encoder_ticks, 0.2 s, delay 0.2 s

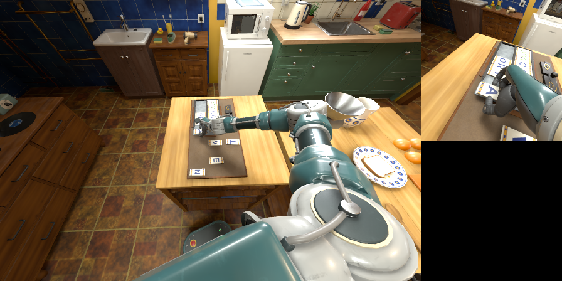R joints 65 48 -102 88 20 -31 114, 614 -162 31, 15 43 -89, 95 -33 0, 19, tips 18 23 107, 17 68 109, 6 45 63, -10 42 57, -22 41 52. Torso joints 834. Base. Head -22 56. Camera 120 -31 683, 52 -21 -83, -38 -93 0
2789,2594,882,3045,2277,1701,3346,19,18,23,107,17,68,109,6,45,63,-10,42,57,-22,41,52,834,0,0,2048,1797,2682

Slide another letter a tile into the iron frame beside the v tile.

2770,2579,889,3019,2265,1704,3351,3,17,25,105,18,63,106,6,45,65,-10,42,58,-21,41,52,834,0,0,2048,1797,2682
